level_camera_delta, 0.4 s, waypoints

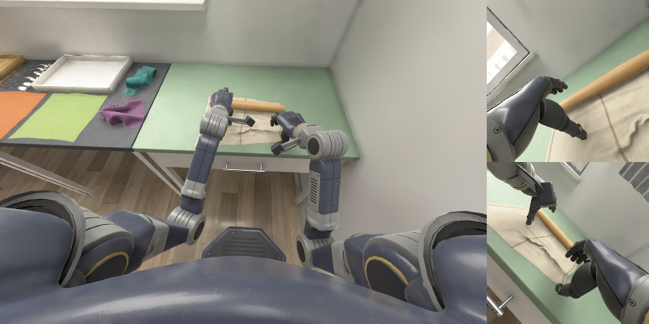R 124 461 384, -10 94 33, -28 -34 90, 60, tips 15 9 124, 21 84 125, 4 84 125, -12 84 122, -27 87 109. L -59 470 514, 2 86 50, -4 50 -86, 96, tips 21 8 124, 21 -105 124, 4 -106 125, -13 -110 121, -29 -105 102. Base. Head 3 60. Camera 1334, 0 87 49, 100 0 0

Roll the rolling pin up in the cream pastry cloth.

R500507498500500500507t500497500i500502500m500503500r500503500l500502499 L514496511492501500500t494500500i500504501m500501500r500507500l502503502 B500500500
